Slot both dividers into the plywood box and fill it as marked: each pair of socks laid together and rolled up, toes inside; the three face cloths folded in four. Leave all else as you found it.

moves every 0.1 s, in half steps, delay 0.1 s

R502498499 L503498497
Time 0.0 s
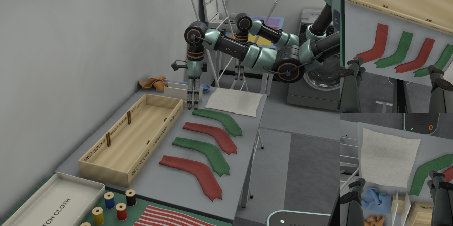C530 R578655615500600500484500401126t500425646i512574647m488574647e653623610 L518639518500600500516500599126t500575645i512426647m488426647e592599494

B502502501
B508508504
B516516507
B523523510
R494498489 B530530514
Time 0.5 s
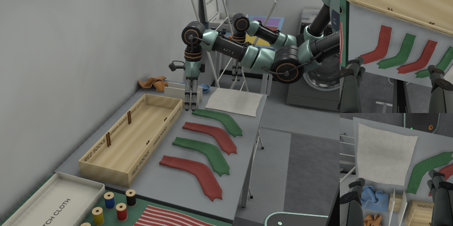C530 R570655609500600499486499401126t500425646i512574647m488574647e644623604 L512639511500600499514501599126t500575645i512426647m488426647e585599487

B536536516
B541541518
B543544520
L506496501 B546547522
B547548522
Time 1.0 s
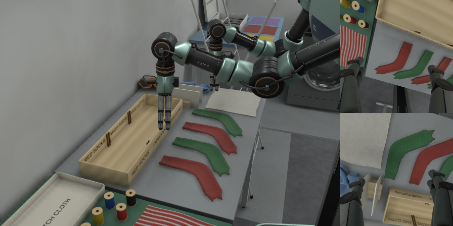C530 R542655584500600500493500400126t500425646i512574647m488574647e620623588 L490639483500600500507500600126t500575645i512426647m488426647e568599468

B545546521
B544544520
B541541519
B536537517
B530531514
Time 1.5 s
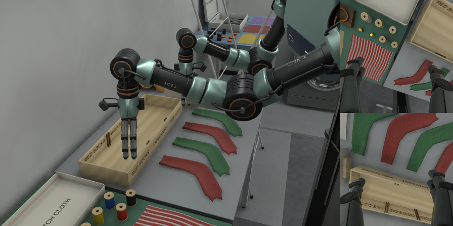C530 R509655552500600500500500400126t500425646i512574647m488574647e587623562 L465639447500600500500500600126t500575645i512426647m488426647e544599439

B525525511
B518518508
B510510505
hold
hold
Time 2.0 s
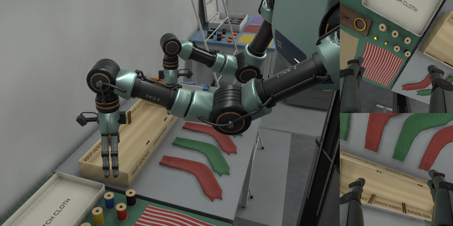C530 R497655538500600500504500400126t500425646i512574647m488574647e572623548 L456639432501600500496500600126t500575645i512426647m488426647e534600423

hold
hold
hold
hold
hold
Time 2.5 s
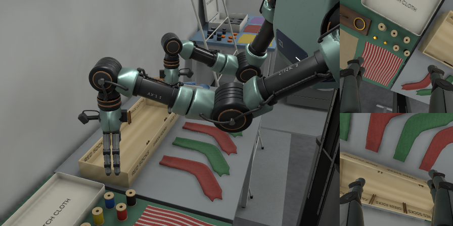C530 R497655539500600500504500400126t500425646i512574647m488574647e572623548 L457639433500600500496500600126t500575645i512426647m488426647e534599423

hold
hold
hold
R502498506t500501500i500499500m500499500
R500500513500502500500t500503500i500497500m500497500
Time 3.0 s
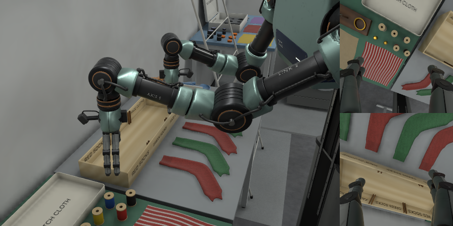C530 R497655539500600500504500400126t500425646i512574647m488574647e572623548 L457639433500600500496500600126t500575645i512426647m488426647e534599423

R502500524500506500500t500506502i500496501m500496501
R504500536500508500500t500503500i500498500m500498500
R506502547500508500500t500503501i500498501m500498501
R506504557500508500500t500510502i500492502m500492502
R505504563500510500500t500502499i500497499m500497499
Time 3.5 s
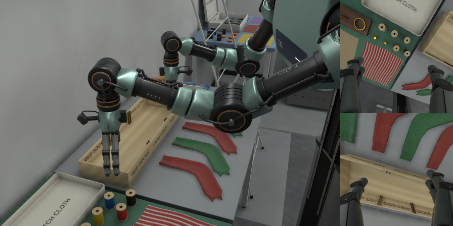C530 R497656549500600500498500400122t500431647i512569648m488569648e573620558 L457639433500600500496500600126t500575645i512426647m488426647e534599423

R506504567500512500500t500505499i500494499m500494499
R506504567501512502500t500500499i500502499m500502499
R506504567501512502500t500508501i500495501m500495501
R508504566500510500500t500503499i500495499m500495499
R510504565500510500500t500508499i500490499m500490499
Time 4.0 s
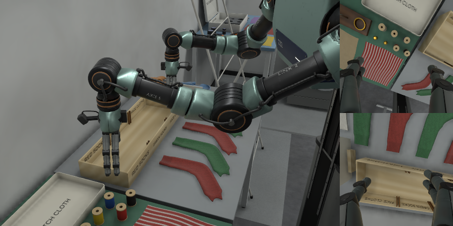C530 R499658570500600500486500401104t500440647i512561648m488561648e578607577 L457639433500600500496500600126t500575645i512426647m488426647e534599423

R512504558500510500500t500507499i500491499m500491499
R512504552501508502500t500502500i500498500m500498500
R511504545501506502500t500511501i500492501m500492501
R513506541500506500500t500500499i500495500m500495500
R513506541500506500500t500507499i500496500m500496500
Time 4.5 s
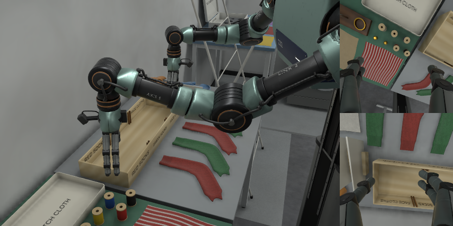C530 R501660583500600500479500402086t500449647i512552647m488552647e581599584 L457639433500600500496500600126t500575645i512426647m488426647e534599423

R514506543500506500500t500506499i500494499m500494499
R516508544501508502500t500508500i500496500m500496500
R514508543501506502500t500507500i500493500m500493500
R514508543500506500500t500507500
R514508543500506500500t500506500i500492500m500492500
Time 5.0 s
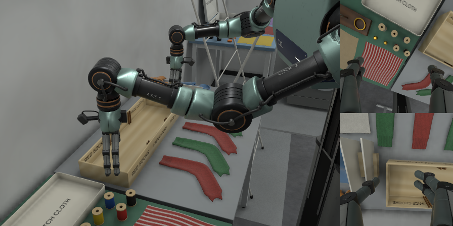C530 R504663596500600500473500404068t500458646i512543647m488543647e583591590 L457639433500600500496500600126t500575645i512426647m488426647e534599423

R516510541500506500500i500495500m500495500
R515510540500506500500t500504500i500492500m500492500
R513508538501506502500t500505500i500495500m500495500
R514508535501504502500t500505500i500492500m500492500
R514508533500504500500t500505500
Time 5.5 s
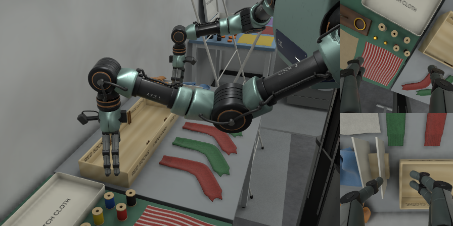C530 R508666608500600500468500405051t500466646i512534647m488534647e584588592 L457639433500600500496500600126t500575645i512426647m488426647e534599423

R514506530500504500500t500505500i500495500m500495500
R512506527501504502500t500505500i500494500m500494500
R509506524t500505500i500494500m500494500
R508504519502502499500t500505500i500494500m500494500
R507502515t500507499i500495499m500495499
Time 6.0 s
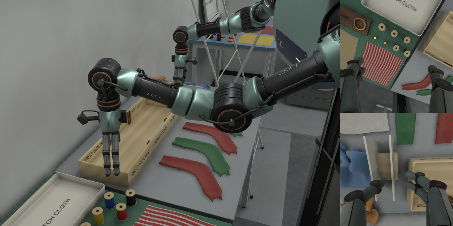C530 R510669615500600500465500406035t500473646i512525647m488525647e583588592 L457639433500600500496500600126t500575645i512426647m488426647e534599423

R508500509500502500500t500503500i500498500m500498500
R507500505
hold
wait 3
R503496497
R505494496
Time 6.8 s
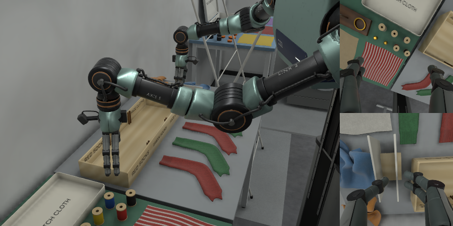C530 R510669617500600500464500407030t500476646i512523647m488523647e583588592 L457639433500600500496500600126t500575645i512426647m488426647e534599423

hold
R503494497
hold
hold
R503502497i500499500m500499500
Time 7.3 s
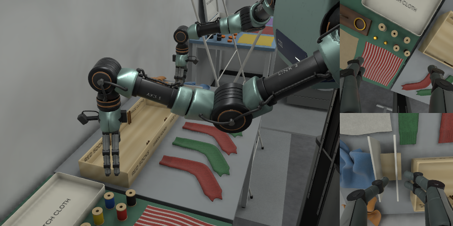C530 R511669617500600500464500407030t500476646i512523647m488523647e583588592 L457639433500600500496500600126t500575645i512426647m488426647e534599423

R503508497t500501500
R500516497t500505499i500496499m500496499
R500524497t500501500i500499500m500499500
R503528497t500504499i500497499m500497499
R502530499t500501500i500498500m500498500
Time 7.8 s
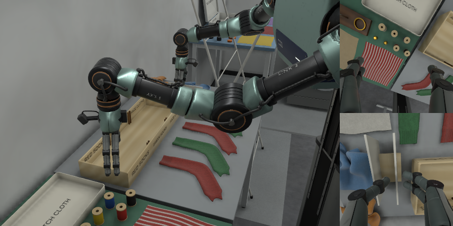C530 R511673617500600500464500407025t500479645i512521646m488521646e582591590 L457639433500600500496500600126t500575645i512426647m488426647e534599423

R502528499t500503499i500497499m500497499
R500526497t500500501i500499500m500499500
R503518497t500503500i500499500m500499500
R503510497t500499501i500501501m500501501
R503504497t500499500i500500501m500500501
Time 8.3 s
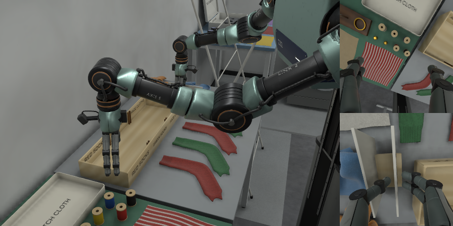C530 R510681617500600500464500407021t500481645i512519646m488519646e580597586 L457639433500600500496500600126t500575645i512426647m488426647e534599423

hold
hold
Rt500504500i500495500m500495500
Rt500505500i500494500m500494500
Rt500505500i500494500m500494500
Rt500505500i500494500m500494500
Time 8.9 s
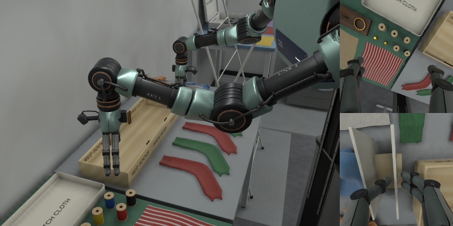C530 R510682617500600500464500407016t500483645i512516647m488516647e579598585 L457639433500600500496500600126t500575645i512426647m488426647e534599423

Rt500505500i500494499m500494499
Rt500505500i500494499m500494499
Rt500505500i500494500m500494500
Rt500501500i500495500m500495500
Rt500505497i500497498m500497498
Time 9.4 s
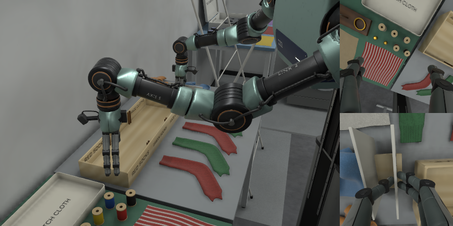C530 R510681617500600500464500407002t500489646i512508647m488508647e579598585 L457639433500600500496500600126t500575645i512426647m488426647e534599423

Rt500515493i500491495m500491495
Rt500523487i500485491m500485491
Rt500523487i500483491m500483491
Rt500523487i500482491
hold
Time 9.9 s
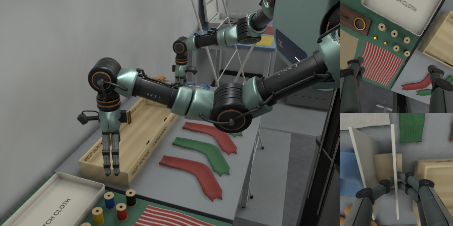C530 R510682617500600500464500407000t500491645i512507646m488507646e579598585 L457639433500600500496500600126t500575645i512426647m488426647e534599423

hold
R502492499m500483491
R502488499
R503482497
R505476496
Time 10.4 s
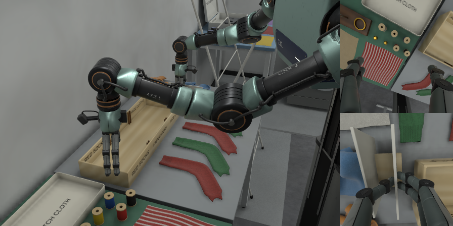C530 R510680617500600500464500407000t500491645i512507646m488507646e579597585 L457639433500600500496500600126t500575645i512426647m488426647e534599423

R503470497
R503468500
R503468497
R502464499
R502462496
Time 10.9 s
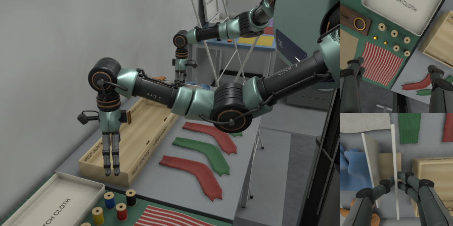C530 R510672617500600500464500407000t500491645i512507646m488507646e582591590 L457639433500600500496500600126t500575645i512426647m488426647e534599423

R501460494
R499454493
R498452491
R495460488
R494470487
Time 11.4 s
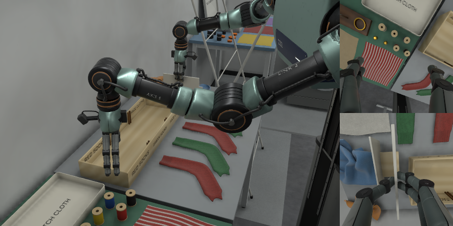C530 R509662615500600500464500407000t500491645i512507646m488507646e584584594 L457639433500600500496500600126t500575645i512426647m488426647e534599423

R489480481
R484490472
R478496461
R469494450
R464494441
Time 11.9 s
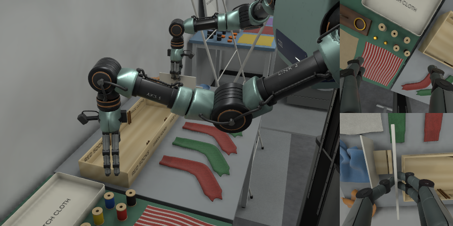C530 R503659607500600500464500407000t500491645i512507646m488507646e580588591 L457639433500600500496500600126t500575645i512426647m488426647e534599423

R461496434
R456496425
R455496420
R452496417
R451496416
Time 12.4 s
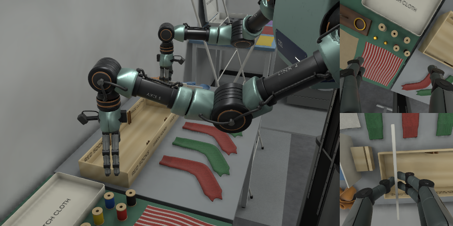C530 R490659587500600500464500407000t500491645i512507646m488507646e570603578 L457639433500600500496500600126t500575645i512426647m488426647e534599423

R452496417
R454496419
R460496427
R461496428
R464498431501502502500
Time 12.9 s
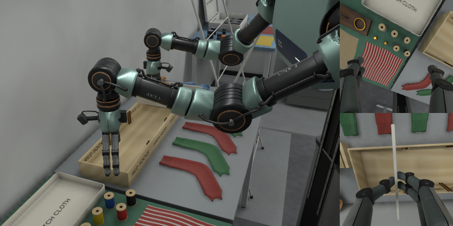C530 R477658566500600500464500407000t500491645i512507646m488507646e556612560 L457639433500600500496500600126t500575645i512426647m488426647e534599423

R466498434
R464498428
R463498427
R464498428
R463498427
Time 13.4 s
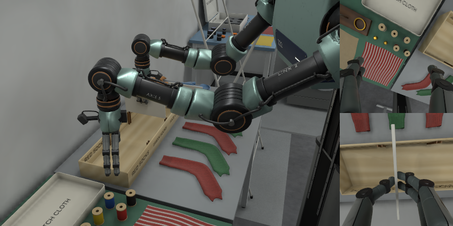C530 R467659547500600500463500407000t500491645i512507646m488507646e546614543 L457639433500600500496500600126t500575645i512426647m488426647e534599423

R464500428
R467500432
R470500436
R473500442t500522488
R476500449
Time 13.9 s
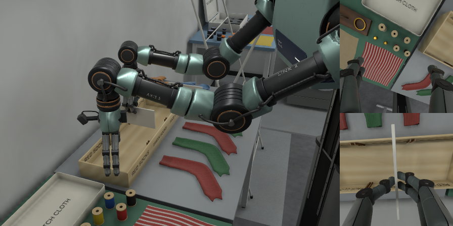C530 R457660530500600500463500407000t500491645i512507646m488507646e537611528 L457639433500600500496500600126t500575645i512426647m488426647e534599423

R480500454
R486500467
R492502478
R499504486
R500506490
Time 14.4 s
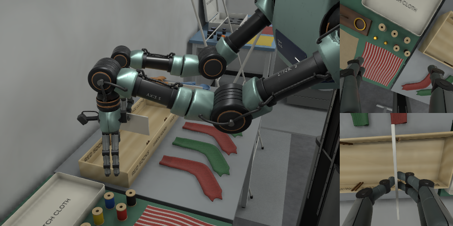C530 R453661522500600500463500407000t500491645i512507646m488507646e534608523 L457639433500600500496500600126t500575645i512426647m488426647e534599423

R499508493
R501510494
R500506497
R502504499
hold
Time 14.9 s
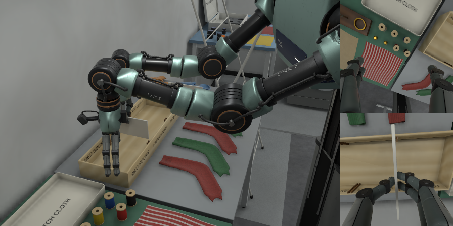C530 R453663520500600500463500407000t500491645i512507646m488507646e533607522 L457639433500600500496500600126t500575645i512426647m488426647e534599423

hold
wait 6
R504498499
R504498499497500500500
R504500499494500502500
R503502500494500502500
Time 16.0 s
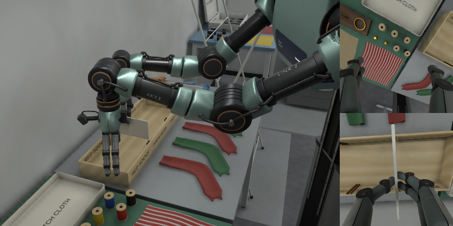C530 R453664520500600499463499407000t500491645i512507646m488507646e533607522 L457639433500600500496500600126t500575645i512426647m488426647e534599423

R504502499496500501500
R504502499497500503500
R504504499
R503506500
R502506499
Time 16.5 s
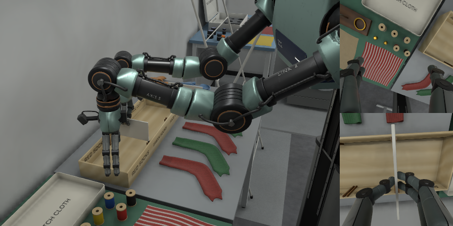C530 R453666520498600496463495407000t500491645i512507646m488507646e535609523 L457639433500600500496500600126t500575645i512426647m488426647e534599423

R502508499
R503510497
R503510500
R503510500
R503512500
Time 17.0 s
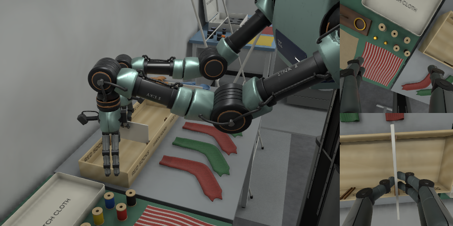C530 R453669520498600496463495407000t500491645i512507646m488507646e534609523 L457639433500600500496500600126t500575645i512426647m488426647e534599423

R504512499
R503512500
R504516499
R502516499
R502518499
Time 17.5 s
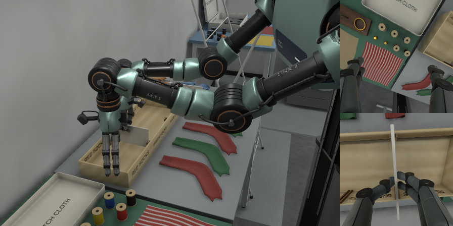C530 R453674520498600496463495407000t500491645i512507646m488507646e534608523 L457639433500600500496500600126t500575645i512426647m488426647e534599423

R503518500
R504516499
R504514499
R503514500
R503512500
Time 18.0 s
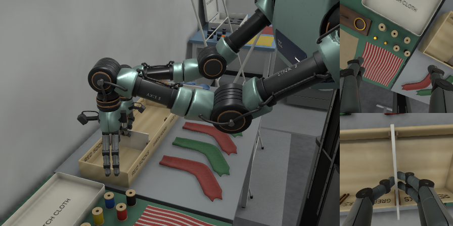C530 R453679520498600496463495407000t500491645i512507646m488507646e534608523 L457639433500600500496500600126t500575645i512426647m488426647e534599423

R503510500
R503508500
R503508500
R503506500
R504504499t500521489m500482491
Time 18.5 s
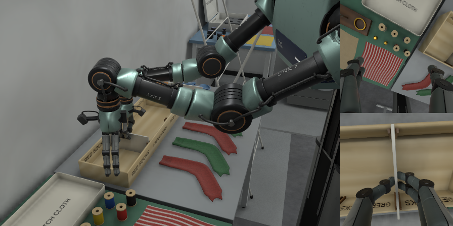C530 R453682520498600496463495407000t500491645i512507646m488507646e533607523 L457639433500600500496500600126t500575645i512426647m488426647e534599423

R504506499
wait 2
Rt500516492i500486493m500486493
Rt500506498i500495498m500495498
Rt500499500i500501500m500501500
Rt500498500i500502500m500502500
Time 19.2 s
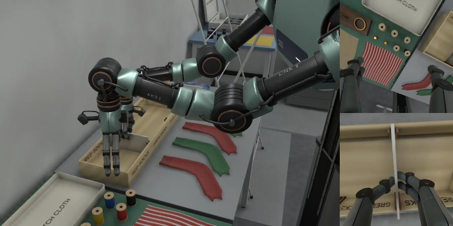C530 R453682520498600496463495407000t500490645i512508646m488508646e532606523 L457639433500600500496500600126t500575645i512426647m488426647e534599423

R506504501t500497500i500503500m500503500
R504498499
hold
Ri500502500m500502500
Rt500496500i500505500m500505500
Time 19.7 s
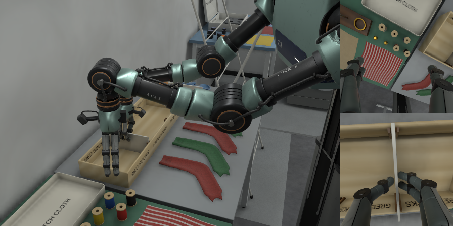C530 R453683520498600496463495407007t500487645i512511646m488511646e533607523 L457639433500600500496500600126t500575645i512426647m488426647e534599423

Rt500495500i500506500m500505500
R502496499m500504500
hold
R503496500t500497500i500503500m500503500
R504494499
